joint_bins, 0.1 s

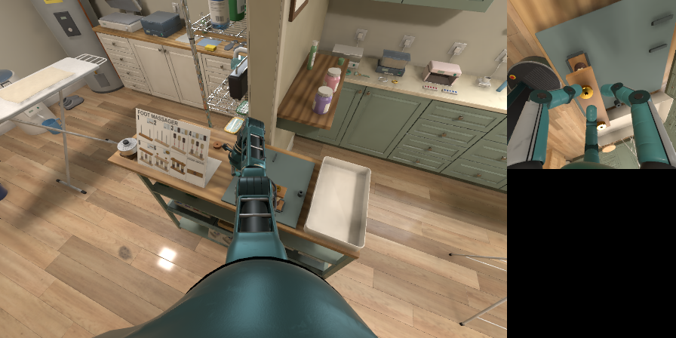R joints -8 50 43 27 -102 75, 616 90 185, 10 -19 -98, 43 -88 22, 35, tips 0 -26 152, 22 13 152, -22 13 152. Torso joints 841. Base. Camera 105 9 888, 60 7 -79, 12 -99 0

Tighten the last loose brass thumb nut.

127 132 120 115 117 84 60 128 128 128 128 128 128 128 128 128 128 128 128 128
